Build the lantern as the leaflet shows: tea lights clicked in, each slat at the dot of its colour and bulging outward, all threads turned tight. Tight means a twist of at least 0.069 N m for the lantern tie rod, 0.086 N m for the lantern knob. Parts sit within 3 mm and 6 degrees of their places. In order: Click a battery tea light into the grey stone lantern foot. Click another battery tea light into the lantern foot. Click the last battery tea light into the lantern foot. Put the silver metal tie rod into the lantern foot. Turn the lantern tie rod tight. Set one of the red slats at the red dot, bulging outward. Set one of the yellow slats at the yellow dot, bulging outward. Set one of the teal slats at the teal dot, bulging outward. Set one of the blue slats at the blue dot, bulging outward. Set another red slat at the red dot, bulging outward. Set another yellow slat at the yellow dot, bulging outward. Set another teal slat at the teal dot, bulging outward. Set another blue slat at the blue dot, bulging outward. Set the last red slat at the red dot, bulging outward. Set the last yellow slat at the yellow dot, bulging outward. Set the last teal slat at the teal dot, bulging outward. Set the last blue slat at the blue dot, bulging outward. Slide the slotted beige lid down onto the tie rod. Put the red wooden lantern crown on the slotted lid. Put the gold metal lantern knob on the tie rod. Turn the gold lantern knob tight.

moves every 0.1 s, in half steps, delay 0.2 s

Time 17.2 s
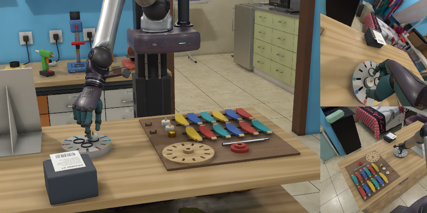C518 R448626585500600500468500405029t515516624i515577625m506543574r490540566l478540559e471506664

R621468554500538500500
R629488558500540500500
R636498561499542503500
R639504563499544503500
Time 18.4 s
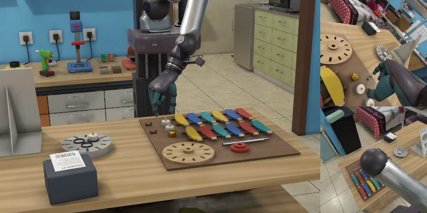C518 R506622611500600499420500441029t515516624i515577625m506543574r490540566l478540559e547500680

hold
hold
hold
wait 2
R496498500
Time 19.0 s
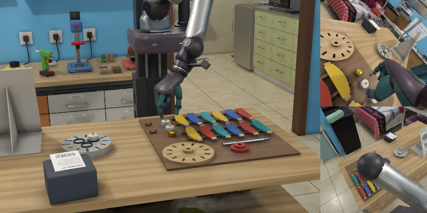C518 R509624613500600500418500442029t515516624i515577625m506543574r490540566l478540559e551503681

R494498499
hold
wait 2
R499518503
R499538503
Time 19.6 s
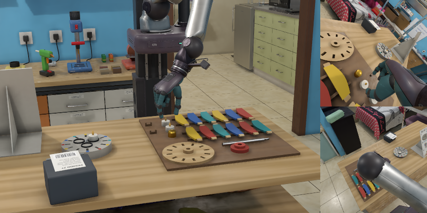C518 R508624612500600500418500442029t515516624i515577625m506543574r490540566l478540559e550502681

R499554503
R499558503
R498550504
R498538504
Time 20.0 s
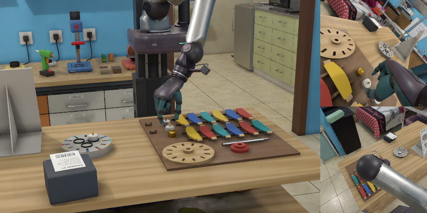C518 R509631612499600500418500442029t515516624i515577625m506543574r490540566l478540559e553509679

R497522502
hold
hold
hold
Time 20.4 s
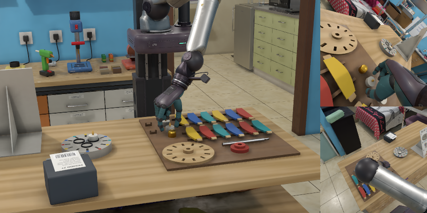C518 R508636613500600500418500442029t515516624i515577625m506543574r490540566l478540559e554513677

hold
Rt500505500i500496500
hold
Rt500505500i500496500
Rt500504500i500496500
Rt500504500i500496500
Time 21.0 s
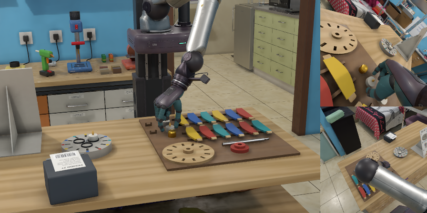C518 R508636613500600500418500442023t515520624i515574625m506543574r490540566l478540559e554513677

Rt500504500i500496500
Rt500504500i500496500
Rt500504500i500496500
Rt500504500i500496500
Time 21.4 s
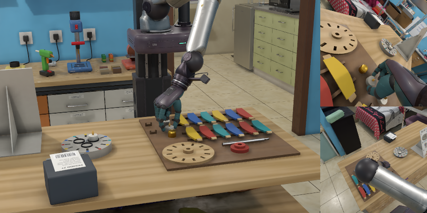C518 R508636613500600500418500442017t515525624i515569625m506543574r490540566l478540559e554513677

Rt500503499i500497499
Rt500510497i501491497m500500498r500500498l501500499
R498500501t501517495i502484495m500500497r500500497l501500497
R498492501t501518495i502483495m500500497
R498478501m500500497r500500497
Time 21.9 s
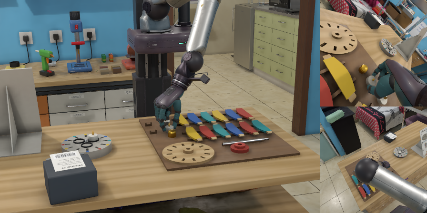C518 R508636613500600500418500442013t515527624i515567625m506544573r490540565l479540558e554513677

R484462494m500500497r500500497l500500498
R459448481499502498500m500500497l500500498
R429446462m500500497r500500497l500501498
R399452445
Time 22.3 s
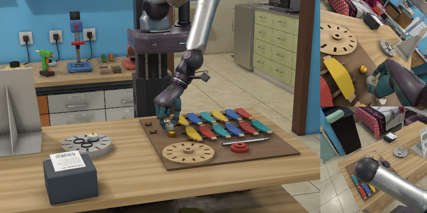C518 R508632612500600500418500442013t515528624i515567625m507544569r490540561l479540555e552509677

R378464435500502500500m500500497r500501497l500501498
R367472428500504500500e381488438
R363478426
R362478424m500501498r499501499l500501498
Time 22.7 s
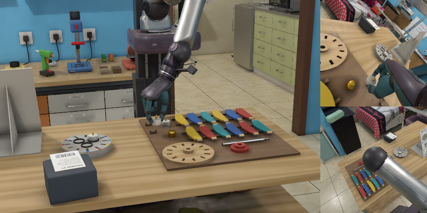C518 R493625603500600500417500444013t515528624i515567625m507544566r491541558l479541553e537505669

R360480425500502500500
R361480427500504500500
R361482427r500501499
R363482426
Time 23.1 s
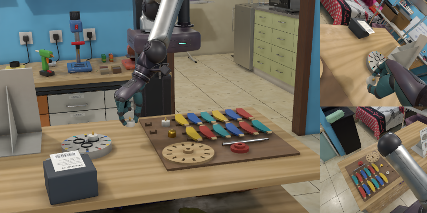C518 R474623592500600500417500445013t515528624i515567625m507544563r490542557l478542551e522505663

R374490431
R394500444497502499500
R426508462
R458508479
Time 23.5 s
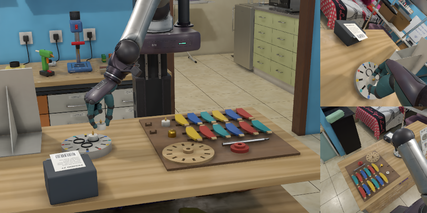C518 R453620580500600501416501446013t515528624i515567625m507545563r490542556l478542551e502509657

hold
hold
hold
R499498503
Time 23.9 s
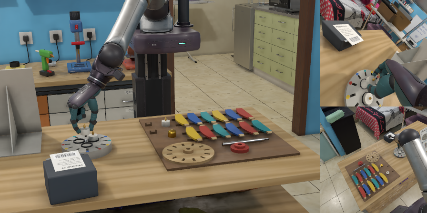C518 R443622574501600500415501447013t515528624i515567625m507545563r490542556l478542551e494515655

hold
hold
R502498503
hold
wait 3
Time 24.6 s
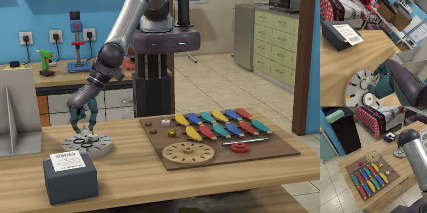C518 R443622574500600500415500447013t515528624i515567625m507545563r490542556l478542551e494514655

R505514504
R508530505
R509544506
R505544504
R502534503
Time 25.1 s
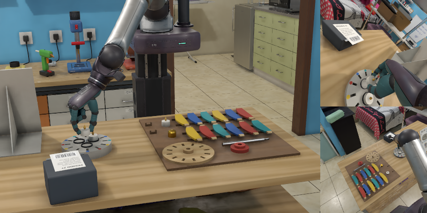C518 R444623574500600500415500447013t515528624i515567625m507545563r490542556l478542551e494516654

R501524502
R501518502
R501516502
R499518503
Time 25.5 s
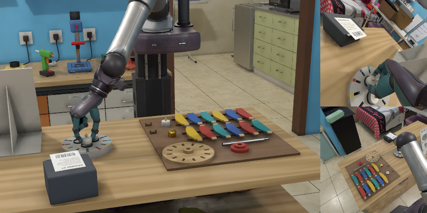C518 R444630575500600500415500447013t515528624i515567625m507545563r490542556l478542551e495520653

R501518502
R502522503
R502526503
R502526503
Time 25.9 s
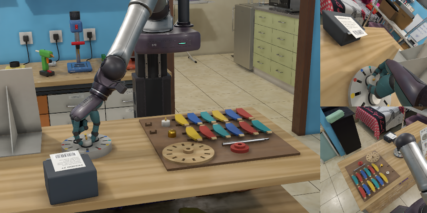C518 R444631575500600499415500447013t515528624i515567625m507545563r490542556l478542551e495522652

hold
R502514503
R502508503
R502500503
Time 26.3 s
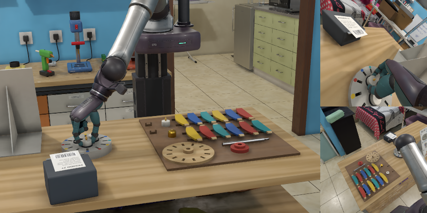C518 R444632574500600499415499447013t514528624i515566624m507545563r490542556l478542551e496523652

R502494503
hold
hold
R502496503500500500500
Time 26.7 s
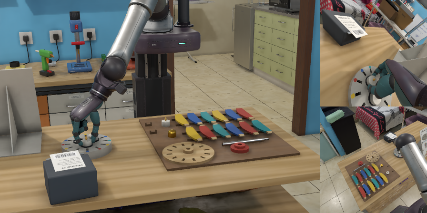C518 R444632574500600500415500447013t514528624i515567625m507545563r490542556l478542551e496522652

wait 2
Rt501508498i502491498
Rt500499500i500499500
Rt500498500i500502500
Rt500496500i500504500
Rt500490500i500508500m500499503r500499502l500499501
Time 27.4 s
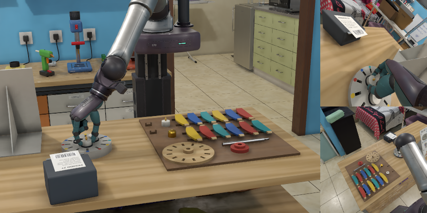C518 R444631575500600500415500447015t514527624i515568625m507545563r490542556l478542551e496522652

R499498503i500509500m500500506r500497503l501497503
Ri500505500m500498507r500499506l500499504
Ri500501500m500500506r500499504l500499503
Rm500500505r500500503l500499506
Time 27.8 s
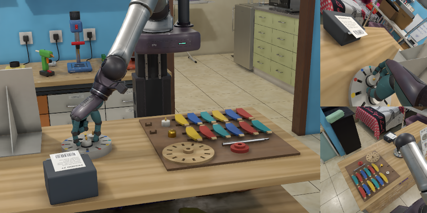C518 R445631575500600500415500447028t514518624i515577625m507544567r490540558l478540553e496522652

Rr500500502
R499496503r500500502
R501494502r500500502
R501478502r500500502e493484504
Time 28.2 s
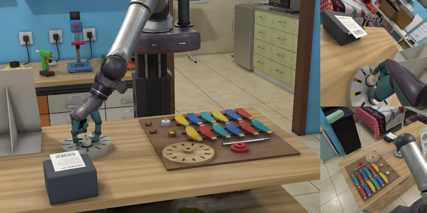C518 R445631575500600500415500447029t514517624i515577625m507544573r490540563l478539559e496521652

R502450503m500500501r500500502e493462511
R519428519e509436522
R547416544
R582432569
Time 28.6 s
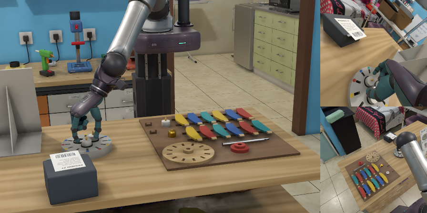C518 R445625575500600500415500447029t514517624i515577625m507544574r490540565l478539559e495516654

R603456589500498500500
R617482599
R620498604
R621504606
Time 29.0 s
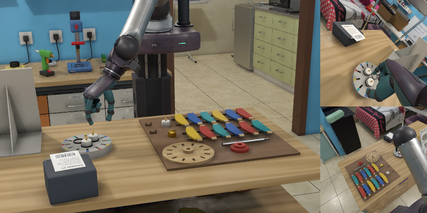C518 R459617587500600499416500446029t514517624i515577625m507544574r490540566l478539559e509503661

R621506606503498501500
R621508606
R620508604
R618510605
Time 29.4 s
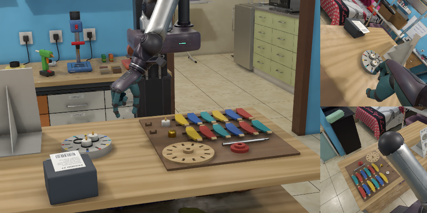C518 R476618602500600500416500445029t514517624i515577625m507544574r490540566l478539559e525499667

R618510605500498500500
R607516595
R588526579
R559530555
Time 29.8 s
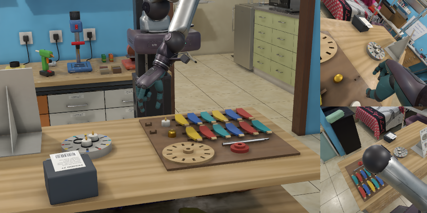C518 R495619618500600500417500445029t514517624i515577625m507544574r490540566l478539559e544498679

R532522532
hold
hold
hold
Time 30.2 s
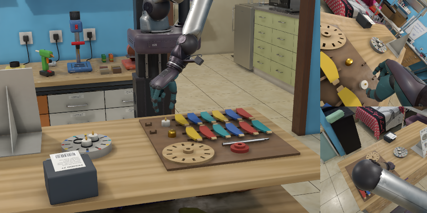C518 R505624627500600500417500444029t514517624i515577625m507544574r490540566l478539559e556501688

hold
hold
hold
R497500499
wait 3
R497518502
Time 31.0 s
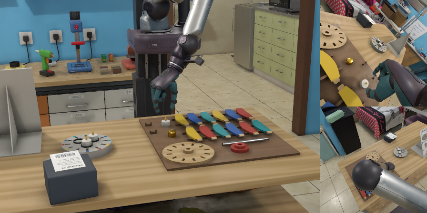C518 R505624627500600500417500444029t514517624i515577625m507544574r490540566l478539559e556501688

R498538501
R498554501
R498558501
R498550501
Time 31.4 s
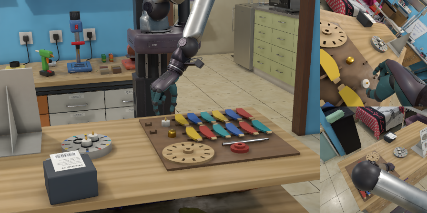C518 R505627627500600500417500444029t514517624i515577625m507544574r490540566l478539559e557503687

R498538501
R498522501
hold
hold
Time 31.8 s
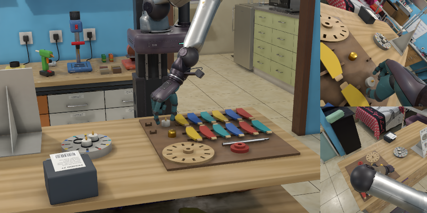C518 R505635627500600500417500444029t514517624i515577625m507544574r490540566l478539559e560511684

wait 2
Rt500505500i500496500
hold
Ri500495500
Rt500504500i500496500
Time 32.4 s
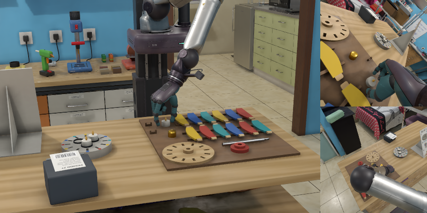C518 R505636627500600500417500444028t514517624i515576625m507544574r490540566l478539559e560513684

Ri500496500
Rt500504500i500496500
Rt500504500i500496500
Rt500504500i500496500
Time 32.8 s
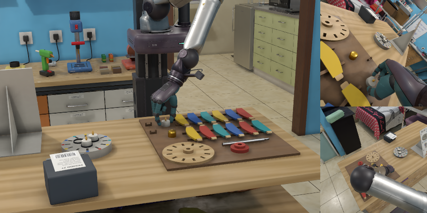C518 R505636627500600500417500444020t514523624i515571625m507544574r490540566l478539559e560513684

Rt500504500i500496500
Rt501503499
Rt501510497i501490497m500500497r500500498l501501498
Rt502517495i503483495r500500497
